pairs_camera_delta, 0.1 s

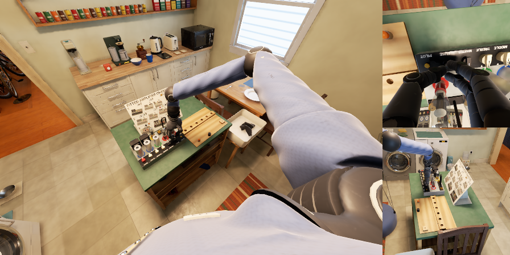R -123 66 958, -6 69 72, -86 33 -39, 0, tips 0 -9 176, 15 10 178, -15 7 176. Base. Head -17 49. Camera 1717, 1 -65 -76

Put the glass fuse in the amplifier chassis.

position x=+0 y=+3 z=+3 thumb thumb_x=+0 thumb_y=+4 thumb_z=-2 index index_x=+0 index_y=-7 index_z=-3 middle middle_x=+0 middle_y=+0 middle_z=+0
